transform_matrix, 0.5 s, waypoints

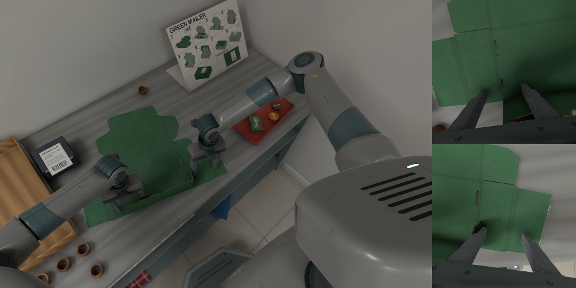R 501 -114 22, -5 6 -100, -13 -99 -5, 80. L 518 191 15, -5 1 -100, -13 -99 0, 80. Base. Camera 127 155 961, 41 -34 -85, -54 -84 7
right matrix: 0.990 -0.130 -0.051 0.501 -0.127 -0.990 0.062 -0.114 -0.059 -0.055 -0.997 0.022; gripper: 0.080
left matrix: 0.989 -0.134 -0.054 0.518 -0.134 -0.991 0.008 0.191 -0.054 -0.001 -0.999 0.015; gripper: 0.080
base: 0.000 0.000 0.000

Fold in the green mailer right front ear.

right matrix: 0.989 -0.132 -0.063 0.494 -0.130 -0.991 0.034 -0.045 -0.066 -0.025 -0.997 0.022
left matrix: 0.989 -0.134 -0.059 0.518 -0.134 -0.991 0.010 0.191 -0.060 -0.002 -0.998 0.004
